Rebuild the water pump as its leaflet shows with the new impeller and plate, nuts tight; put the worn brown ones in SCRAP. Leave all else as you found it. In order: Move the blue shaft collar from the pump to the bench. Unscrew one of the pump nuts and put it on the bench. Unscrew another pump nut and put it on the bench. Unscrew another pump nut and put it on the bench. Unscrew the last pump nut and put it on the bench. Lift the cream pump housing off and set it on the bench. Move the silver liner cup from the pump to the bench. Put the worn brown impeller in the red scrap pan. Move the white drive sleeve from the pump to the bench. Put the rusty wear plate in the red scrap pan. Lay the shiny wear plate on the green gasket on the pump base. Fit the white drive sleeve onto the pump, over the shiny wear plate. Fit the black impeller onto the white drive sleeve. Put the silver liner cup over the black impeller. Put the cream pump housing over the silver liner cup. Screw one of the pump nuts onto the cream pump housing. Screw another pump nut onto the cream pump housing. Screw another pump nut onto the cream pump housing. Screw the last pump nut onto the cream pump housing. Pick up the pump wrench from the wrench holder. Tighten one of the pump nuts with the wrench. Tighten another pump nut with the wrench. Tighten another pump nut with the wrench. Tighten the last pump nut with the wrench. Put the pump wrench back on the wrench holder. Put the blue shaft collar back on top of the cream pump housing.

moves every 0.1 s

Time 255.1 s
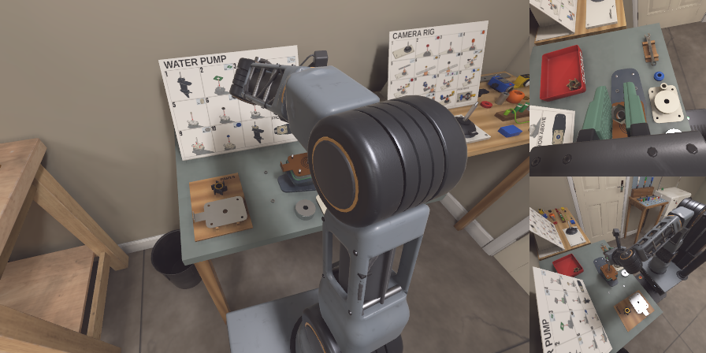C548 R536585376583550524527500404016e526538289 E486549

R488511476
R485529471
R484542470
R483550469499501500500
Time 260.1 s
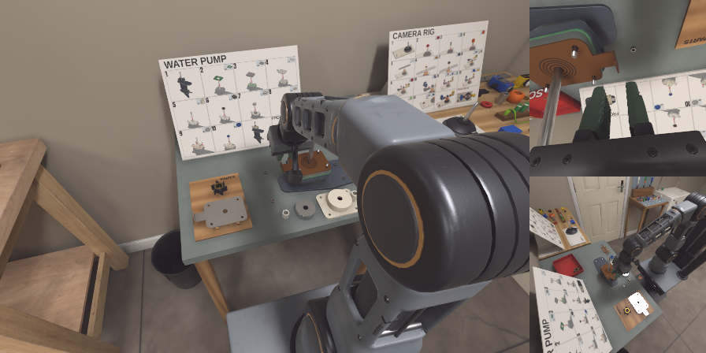C548 R513614371489591540403500475021e533536275 E486549

R499518498
R499521498
R500519498
R500518499
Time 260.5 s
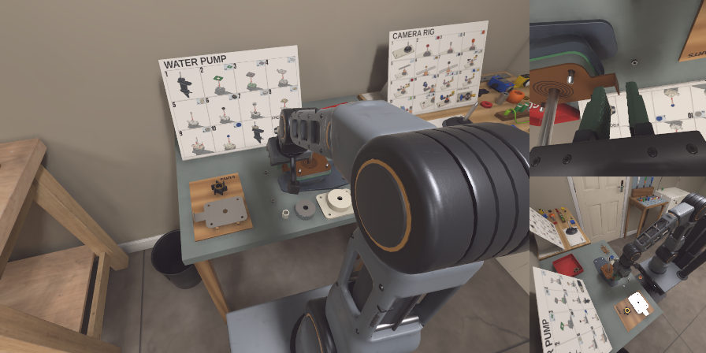C548 R513622370490591539403500475021e532536278 E486549

R500515500
R500508500
R500503500500499500478
hold
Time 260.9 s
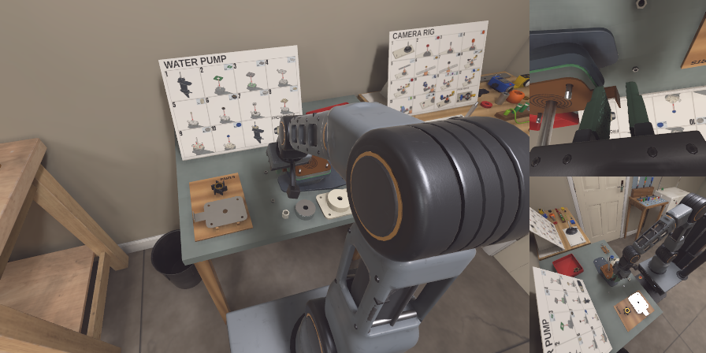C548 R513626370489591539404500474021e532536280 E486549

R500500500500500500500
hold
hold
hold
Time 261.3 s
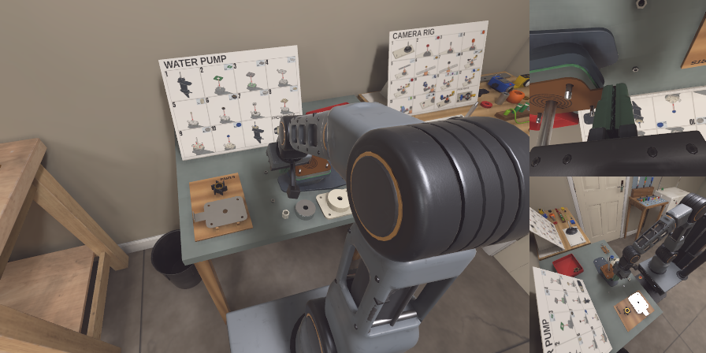C548 R513625370489591539403500474001e532536280 E486549

hold
hold
R500485500
R500470500
R500459500
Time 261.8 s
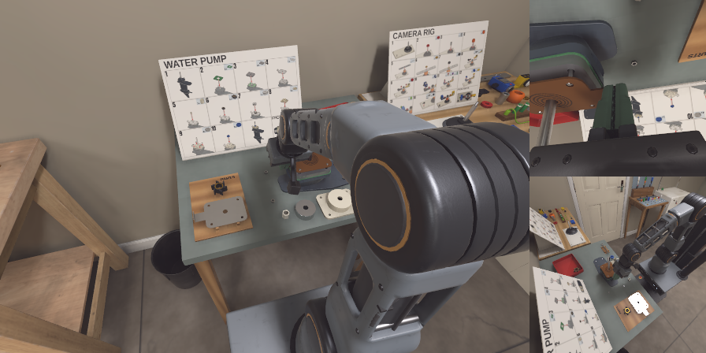C548 R513620370489591539403500474001e532536277 E486549

R500457500
R500455501
R500455501
R500456501
